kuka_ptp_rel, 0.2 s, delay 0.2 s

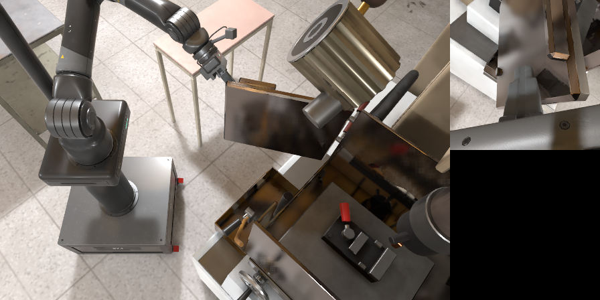R joints 91 -66 66 125 66 42 123, 552 30 1102, 65 -46 -60, -5 -82 57, 0. Camera 501 -548 1808, 2 48 -88, 100 -1 2

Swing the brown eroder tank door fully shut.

PTP_REL {A1 4.87, A2 0.82, A3 0.21, A4 0.20, A5 0.67, A6 -0.81, A7 0.63}
GRIP(0.3)
